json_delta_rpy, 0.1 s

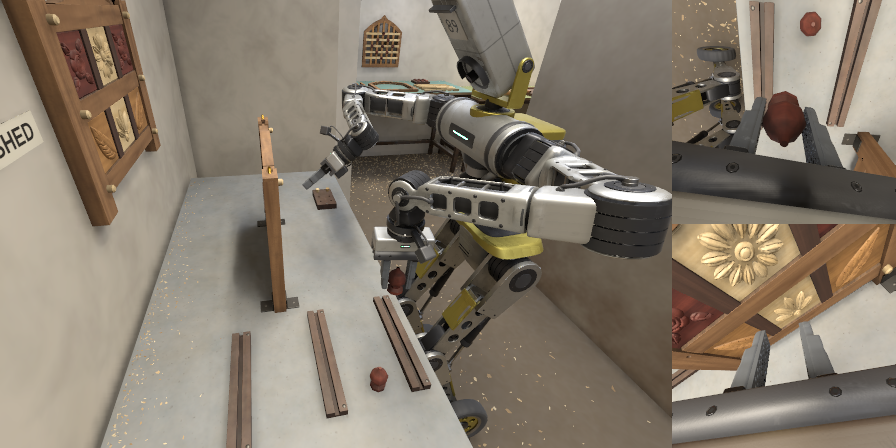R 480 -137 266, 74 -6 -67, -29 -93 -24, 32. L 356 270 222, 0 0 -100, 99 -17 0, 37. Base. Camera 602 776 695, -19 -83 -53, -98 20 3

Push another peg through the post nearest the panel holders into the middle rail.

{"right": {"position": {"x": -5.8, "y": -24.0, "z": -11.5}, "rotation": {"roll": 1.4, "pitch": 4.0, "yaw": -1.8}}, "left": {"grip": 0.25}}
